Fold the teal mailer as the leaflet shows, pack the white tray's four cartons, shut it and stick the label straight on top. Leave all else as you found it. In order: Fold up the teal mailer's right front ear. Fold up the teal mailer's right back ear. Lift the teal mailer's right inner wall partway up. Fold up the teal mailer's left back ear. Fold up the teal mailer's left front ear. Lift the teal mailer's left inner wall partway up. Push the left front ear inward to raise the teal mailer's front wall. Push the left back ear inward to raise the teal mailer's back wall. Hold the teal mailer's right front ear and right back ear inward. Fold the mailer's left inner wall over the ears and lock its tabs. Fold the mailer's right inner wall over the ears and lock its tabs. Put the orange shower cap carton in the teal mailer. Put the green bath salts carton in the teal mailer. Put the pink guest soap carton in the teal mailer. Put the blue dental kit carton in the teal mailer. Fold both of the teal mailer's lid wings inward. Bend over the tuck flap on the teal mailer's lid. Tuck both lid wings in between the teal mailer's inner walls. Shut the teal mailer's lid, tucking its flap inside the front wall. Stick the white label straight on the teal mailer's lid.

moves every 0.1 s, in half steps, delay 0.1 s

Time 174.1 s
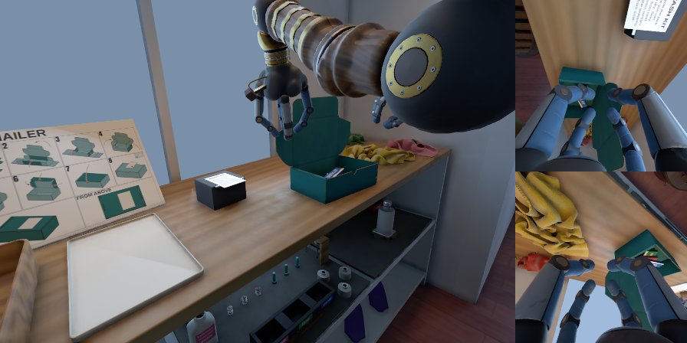C518 R610530471454587517420468449040t500470679i529500679m500529679r471500678e653502361 L515525420513593535401512505039t500529679i529500679m500470679r471500679e540500304

R489488502512466496500 L462482544513528502500
R487488501512466496500 L470486535512522500500
R488488500512466496500e522496524 L484492518507512500500
R488490500512466496500
R490488501512468496500
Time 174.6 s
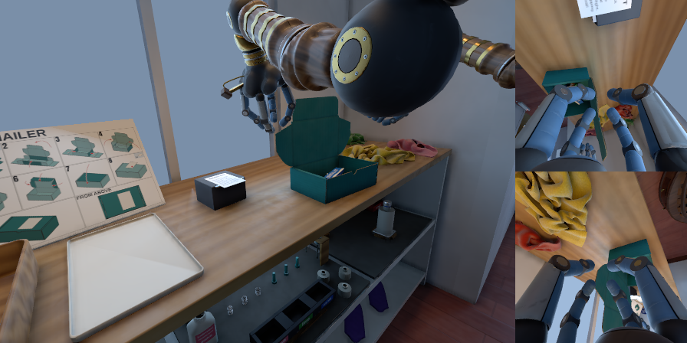C518 R607526472453588512441479422040t500470679i529500679m500529679r470500678e658501367 L507521430520590539404510526039t500529679i529500679m500470679r471500679e531497312

R486488500511466498500
R483488503512466496500
R481490504512466496500
R478490505512466496500
R470488506509468497500
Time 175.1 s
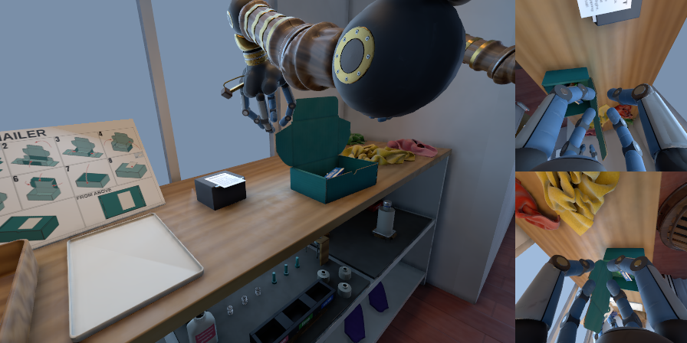C518 R602523473454588506469491405040t500470679i529500679m500529679r471500678e662499375 L507521430519590540404510526039t500529679i529500679m500470679r471500679e531497312

R448490514505474496500
R429492521502480497500
R426496521497490498500
R436498518496498499500
R463498509
